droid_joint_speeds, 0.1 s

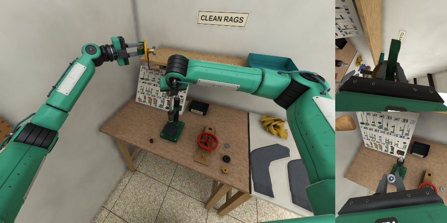R joints 93 29 -86 104 -120 85 75, 665 -69 337, 57 2 -82, 2 -100 0, 22. L joints 69 25 -41 72 114 -46 42, 803 63 499, 38 -92 0, 1 0 100, 24. Torso joints 675. Head -5 42. Camera 142 -7 692, 74 -6 -67, -9 -100 0

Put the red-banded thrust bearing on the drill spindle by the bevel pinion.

[-0.07, 0.01, -0.04, 0.02, -0.08, -0.04, 0.04, 1.00, 0.00, 0.00, 0.00, 0.00, 0.00, 0.00, 0.00, 1.00, 0.000, 0.00, 0.00]
